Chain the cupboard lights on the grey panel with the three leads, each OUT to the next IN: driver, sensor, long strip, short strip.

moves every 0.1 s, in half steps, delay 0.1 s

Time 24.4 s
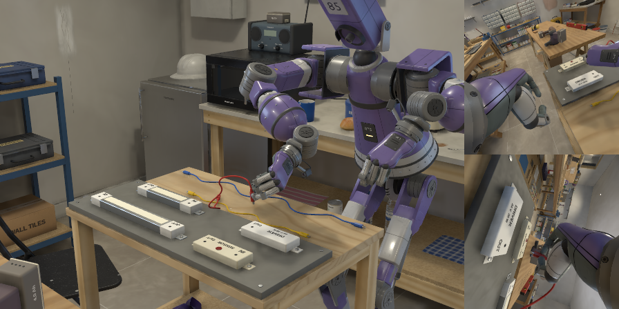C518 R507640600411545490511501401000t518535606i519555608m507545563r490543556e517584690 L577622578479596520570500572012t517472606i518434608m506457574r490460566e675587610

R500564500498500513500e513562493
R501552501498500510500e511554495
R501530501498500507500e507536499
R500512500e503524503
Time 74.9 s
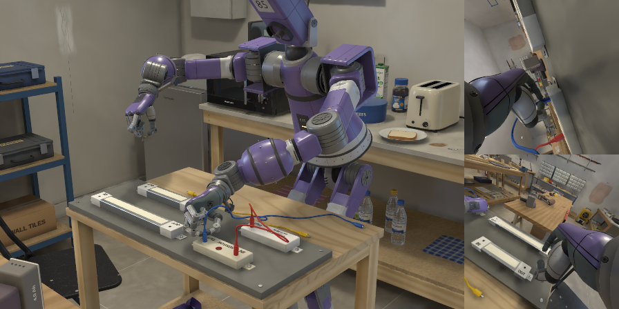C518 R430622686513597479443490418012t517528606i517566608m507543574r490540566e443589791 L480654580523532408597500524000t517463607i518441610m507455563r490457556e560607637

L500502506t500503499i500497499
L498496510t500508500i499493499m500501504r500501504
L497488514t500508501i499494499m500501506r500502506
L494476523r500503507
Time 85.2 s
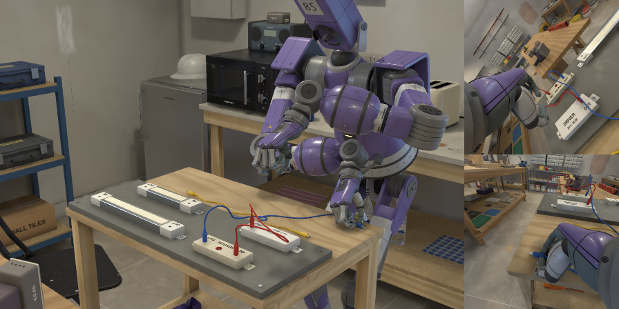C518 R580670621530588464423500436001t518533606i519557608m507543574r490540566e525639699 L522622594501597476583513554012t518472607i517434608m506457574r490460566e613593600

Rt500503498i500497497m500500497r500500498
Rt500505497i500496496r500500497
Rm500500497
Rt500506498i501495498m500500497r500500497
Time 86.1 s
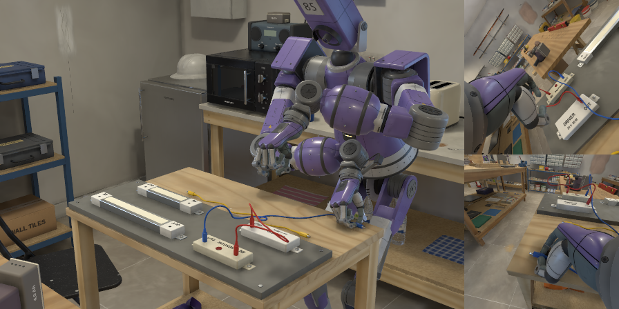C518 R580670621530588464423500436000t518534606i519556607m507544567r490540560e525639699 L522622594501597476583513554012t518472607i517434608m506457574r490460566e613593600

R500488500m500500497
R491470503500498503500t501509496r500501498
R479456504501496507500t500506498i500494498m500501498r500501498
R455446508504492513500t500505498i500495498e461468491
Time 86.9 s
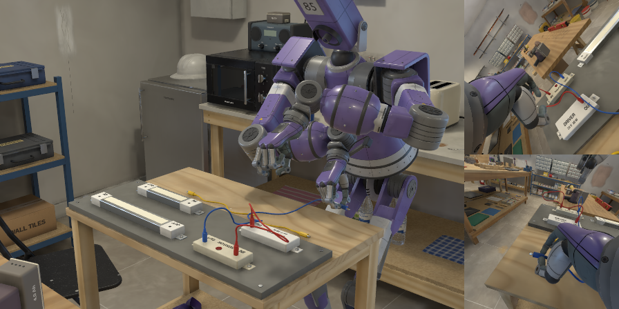C518 R564654624519594470430492429001t517534606i519556608m507545563r490543556e510627698 L522622594501597476583513554012t518472607i517434608m506457574r490460566e613593600

R399452517509486527500t501505498i501495497
R398462518509484527500
R398468518508484526500e431448541
R394468519509486527500e433444548
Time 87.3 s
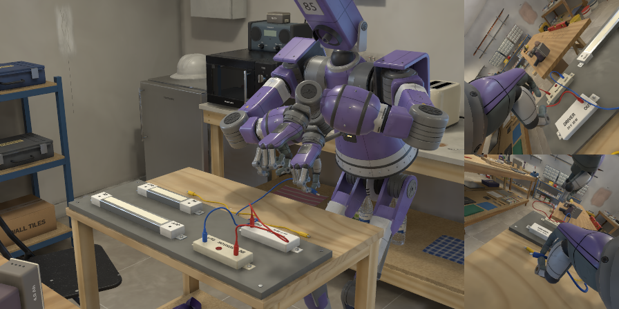C518 R543645628503597478440484421001t518534606i519556608m507545563r490543556e495617705 L522622594501597476583513554012t518472607i517434608m506457574r490460566e613593600

R394468519509486527500e440446553
R395468518509486527500t501506497e445448556
R392470521509486527500t501505497e449452563
R395470521508486526500t501506497e456454564
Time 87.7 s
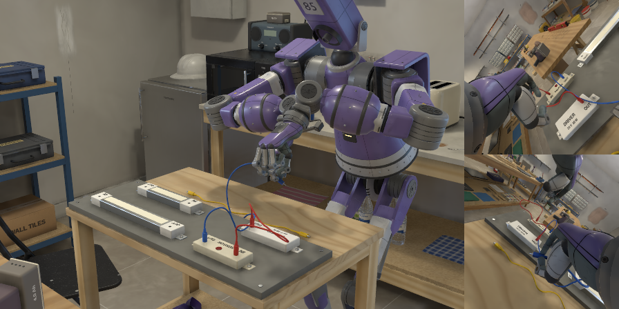C518 R521638633486598484452479415001t518534606i519556608m507545563r490543556e484606716 L522623594501597476583513554012t518472607i517434608m506457574r490460566e614593600

R394470519508486526500
R396472519508486526500
R392472521509484527500t500505498
R392480521509484527500t500506498i501494497
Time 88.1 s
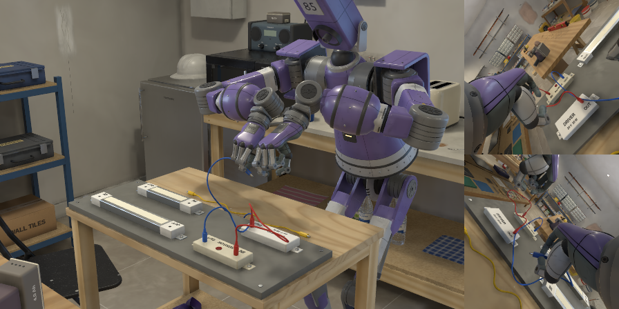C518 R498632637470595487466477409001t518534606i519556608m507545563r490543556e477598730 L522622594501597476583513554012t518472607i517434608m506457574r490460566e614593600

R389488521507486527500t500507497i501493496e485472562
R392500521507486527500t501509496i502492496e488478562
R392506521508486526500t501510495i502491495
R389510523509486527500t502511494i502490494
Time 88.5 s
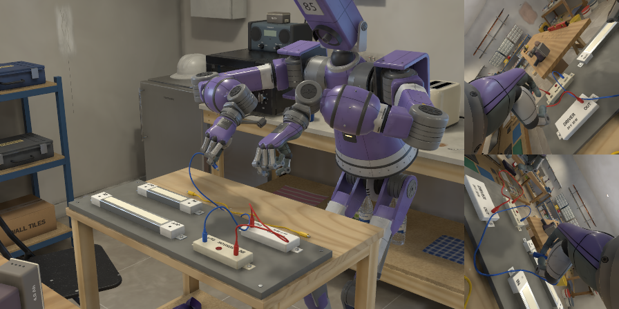C518 R475630642454588489480477405001t518535606i519556608m507545563r490543556e475594743 L522622594501597476583513554012t518472607i517434608m506457574r490460566e613593600

R388508522509486527500
R391510522509484527500
R392510521508484526500e499488534
R388510522507486527500
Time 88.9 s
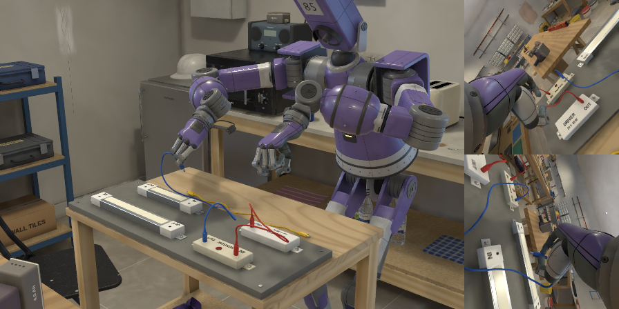C518 R452632647439579489495482402000t518535606i519556608m507545563r490543556e475592751 L522622594501597476583513554012t518472607i517434608m506457574r490460566e613593600

R391510522507486527500
R394512522508484526500
R389510523508486526500
R388510522508486528500
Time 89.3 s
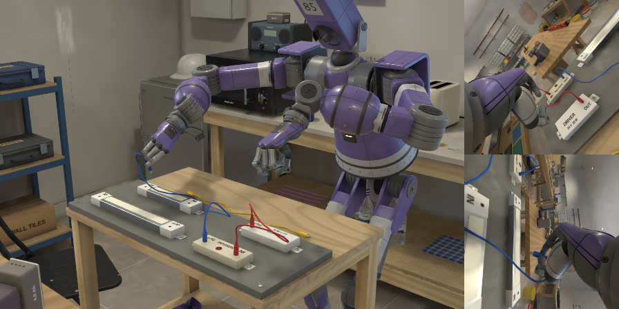C518 R428633651427567486508488401000t518535606i519556608m507545563r490543556e475591754 L522622594501597476583513554012t518472607i517434608m506457574r490460566e613593600

R391512522509484527500
R396512519508484526500e496476470
R402508519507486524500
R428504514505490517500
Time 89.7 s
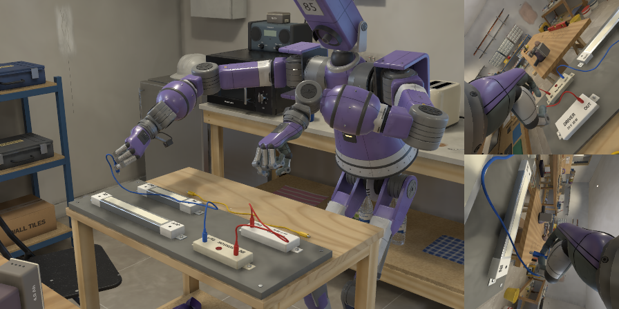C518 R405635656417553481520496402000t518535606i519556608m507545563r490543556e474587749 L522622594501597476583513554012t518472607i517434608m506457574r490460566e613593600

R452502510503494511500t501509496i502491495
R474500505501498507500t500506498i501494497
Rt500504498i501495497
hold
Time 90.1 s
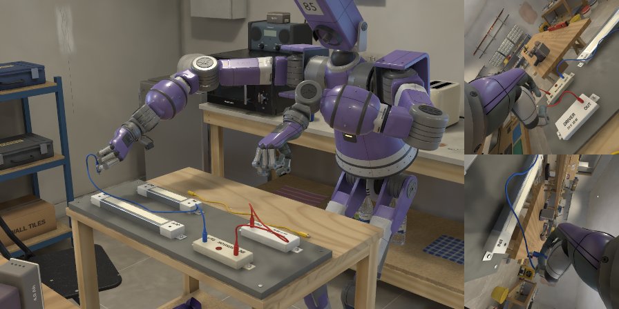C518 R396636658414547479524500403001t518535606i519556608m507545563r490543556e474585744 L522622594501597476583513554012t518472607i517434608m506457574r490460566e613593600

R500500500
Rt501505498
hold
hold
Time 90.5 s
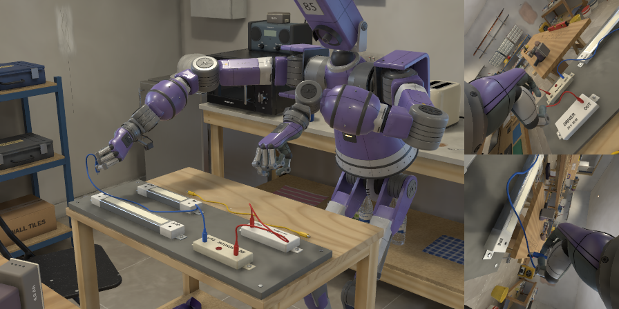C518 R396636658414547479524500403001t518534606i519556608m507545563r490543556e474585744 L522622594501597476583513554012t518472607i517434608m506457574r490460566e613593600

R501518499
R501540496500500497500
R501560496
R501564496499498496500
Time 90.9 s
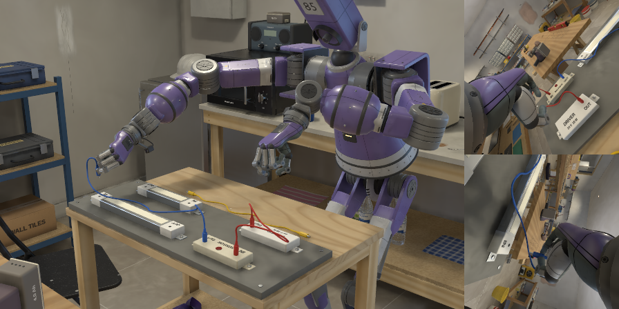C518 R396641657415548479524500403001t518534606i519556608m507545563r490543556e474589742 L522622594501597476583513554012t518472607i517434608m506457574r490460566e613593600

R501554499
R500528500500500497500
R500514500
hold
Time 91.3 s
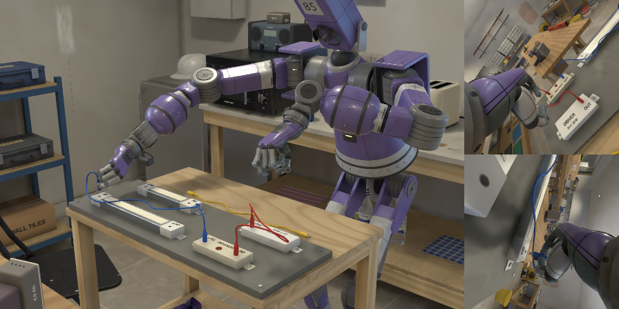C518 R396650657416550478525499403001t518534606i519556608m507545563r490543556e475594740 L522622594501597476583513554012t518472607i517434608m506457574r490460566e613593600

hold
hold
R500500500
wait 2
R501506501
R503510503
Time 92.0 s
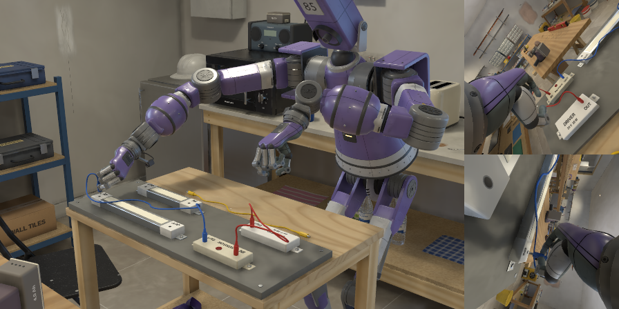C518 R397651657416550478525499403001t518534606i519556608m507545563r490543556e475594740 L522622594501597476583513554012t518472607i517434608m506457574r490460566e613593600

R501510501
R499506499
R496502496
R494504494
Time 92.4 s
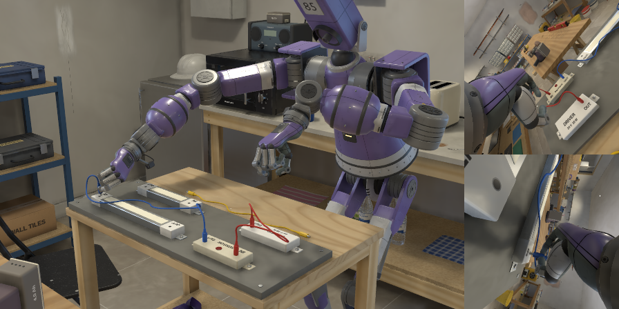C518 R396652657416550478525499403001t518534606i519555608m507545563r490543556e475595739 L522622594501597476583513554012t518472607i517434608m506457574r490460566e613593600

R497504497
R500504500t502506497
R503506503t502507497i501494497
R503506503t502508496i501493496
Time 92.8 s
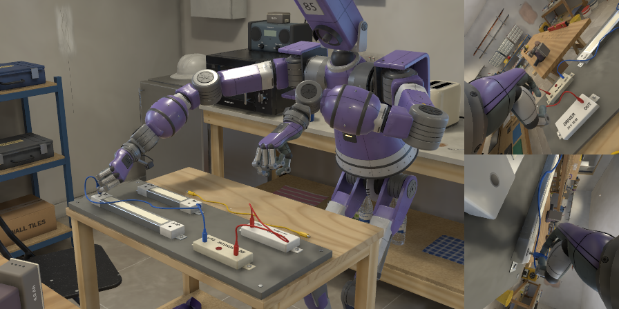C518 R396652657416550478524499403001t517534606i519556608m507545563r490543556e475595738 L522622594501597476583513554012t518472607i517434608m506457574r490460566e613593600

Rt502509496i501492496
Rt502511495i501491495
R500506500t503512494i502490494
hold
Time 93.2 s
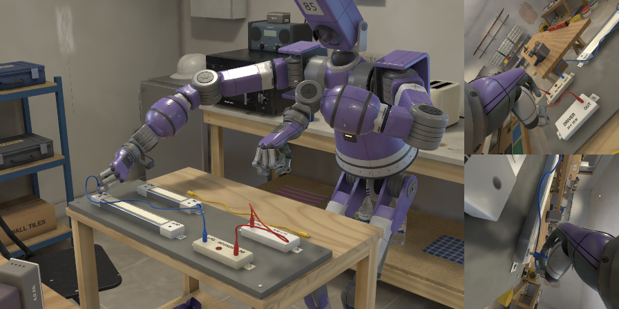C518 R396652657416550478524499403000t517535606i519555608m507545563r490543556e475595739 L522622594501597476583513554012t518472607i517434608m506457574r490460566e613593600

hold
R500502500i502490495
R500498500
R501496501
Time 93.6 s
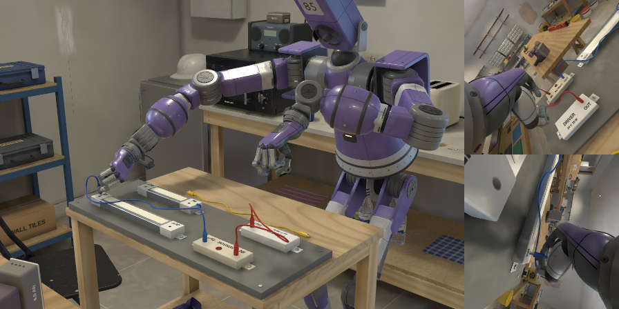C518 R396652657416550478525499403000t518535606i519555608m507545563r490543556e475595739 L522622594501597476583513554012t518472607i517434608m506457574r490460566e613593600

R501494501
Rt501508496i501493496
Rt501505498i501495498
hold
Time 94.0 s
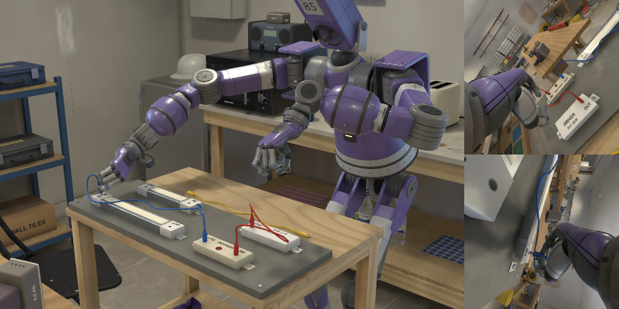C518 R397651657416550479524499403000t519535606i519556608m507545563r490543556e475594740 L522622594501597476583513554012t518472607i517434608m506457574r490460566e613593600

hold
Ri500495497
hold
hold
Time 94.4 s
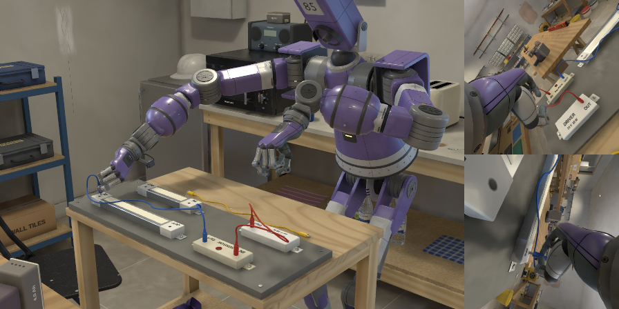C518 R397651657416550478524499403001t519534607i519556608m507545563r490543556e475594740 L522622594501597476583513554012t518472607i517434608m506457574r490460566e613593600

hold
R497500497
R493500496
hold
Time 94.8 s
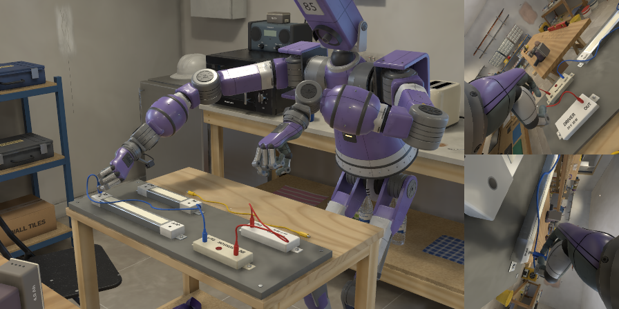C518 R396651656416550478525499403001t519534607i519556608m507545563r490543556e475594738 L522622594501597476583513554012t518472607i517434608m506457574r490460566e613593600

R499502499
hold
R499504499
R496502496
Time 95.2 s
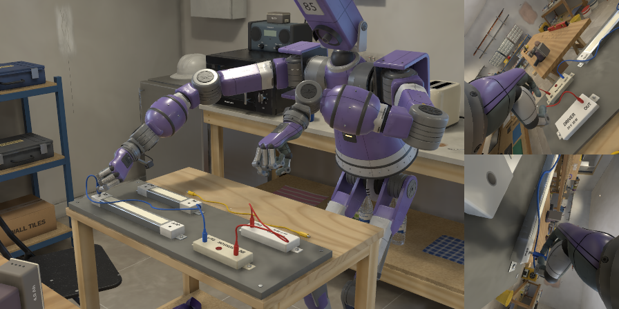C518 R396652656416550479524499403001t519534607i519556608m507545563r490543556e475594738 L522622594501597476583513554012t518472607i517434608m506457574r490460566e613593600

R496502496
hold
R500504500
R501504501
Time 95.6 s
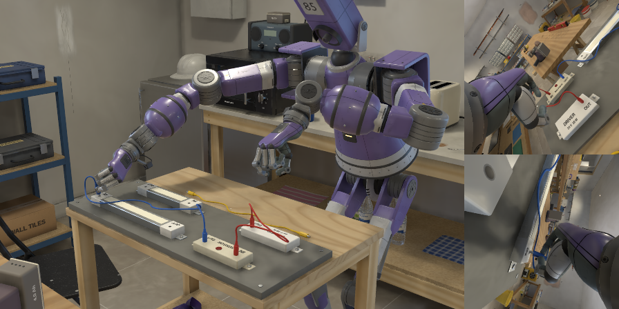C518 R395652656416550478524499403001t519535606i519556608m507545563r490543556e476594736 L522622594501597476583513554012t518472607i517434608m506457574r490460566e613593600

R503504503
Rt500506497i501494497
Rt500507496i501493496
R499504501t501508496i502492495
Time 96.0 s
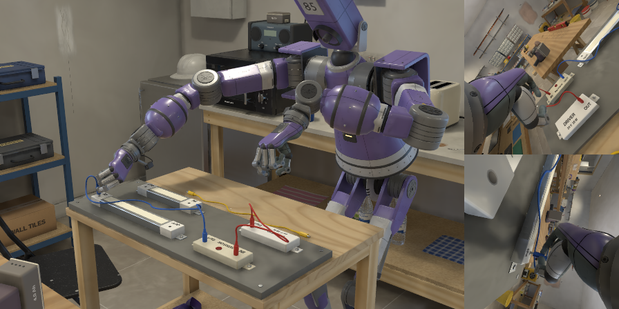C518 R396652656416550478525499403001t518535606i519556608m507545563r490543556e476595737 L522622594501597476583513554012t518472607i517434608m506457574r490460566e613593600

Rt501509495i502491494
Rt501510495i502490494
Rt501511495i502489494
hold
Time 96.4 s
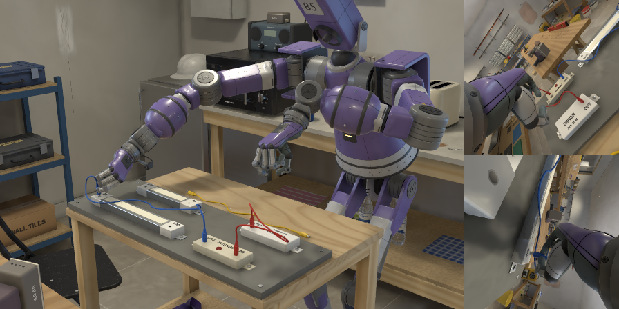C518 R396652656416550478525499403000t518535606i519556608m507545563r490543556e476595737 L522622594501597476583513554012t518472607i517434608m506457574r490460566e613593600

R501504504
R503504509
R503504509
hold
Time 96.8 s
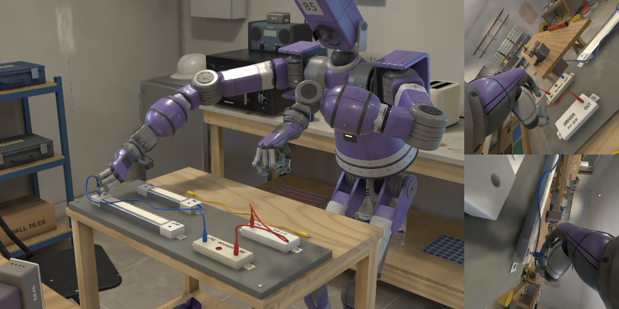C518 R396652656416550478525499403000t518535606i519556609m507545563r490543556e475595739 L522622594501597476583513554012t518472607i517434608m506457574r490460566e613593600

hold
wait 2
Rt503517490i503483488
R499506504t504525483i505476480
R499508504t504525482
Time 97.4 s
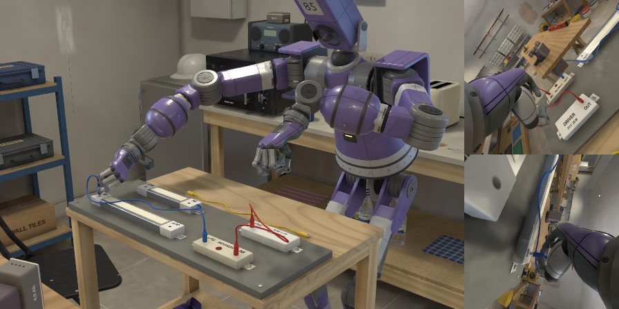C518 R396652657416550478525499403000t518535606i519556609m507545563r490543556e475595739 L522622594501597476583513554012t518472607i517434608m506457574r490460566e613593600

R499508504t504526482i506475479
R499508504501500499500
hold
hold
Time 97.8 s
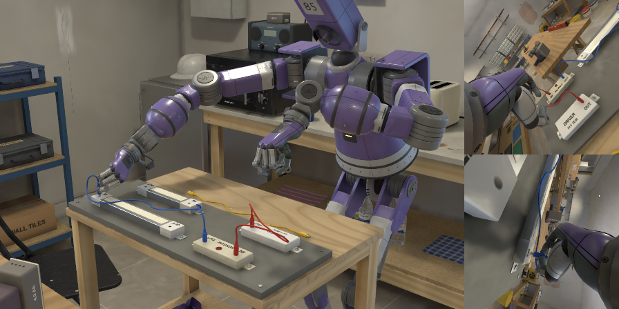C518 R396652657416550478525499403000t517536606i518556609m507545563r490543556e475595738 L522622594501597476583513554012t518472607i517434608m506457574r490460566e613593600

hold
R500514506
R500522508
R498530513
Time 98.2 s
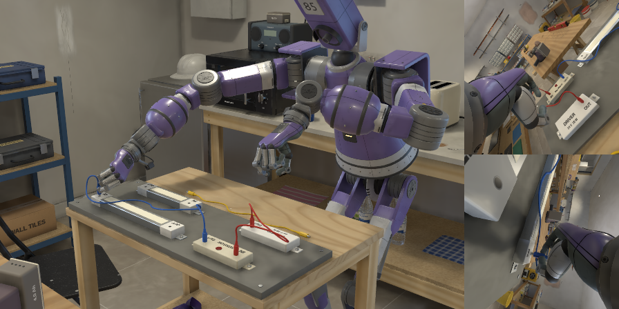C518 R396653657416550478525498403000t516537606i518557609m507545563r490543556e475596739 L522622594501597476583513554012t518472607i517434608m506457574r490460566e613593600

R500532514
R498528516
R498528516
R497528514
